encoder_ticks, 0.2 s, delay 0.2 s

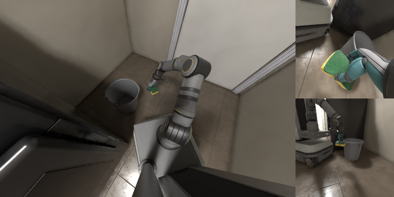R joints 38 51 33 95 0 50 -114, 460 -20 277, 4 -16 -99, -18 97 -17, 40, tips 13 10 105, 17 62 106, 3 64 106. Torso joints 14. Camera 4 142 968, 47 -12 -87, -25 -97 0
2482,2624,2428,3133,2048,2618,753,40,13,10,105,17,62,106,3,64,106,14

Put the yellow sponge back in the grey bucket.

2326,2548,2419,3084,2101,2585,1040,25,13,19,104,17,58,105,4,60,105,14
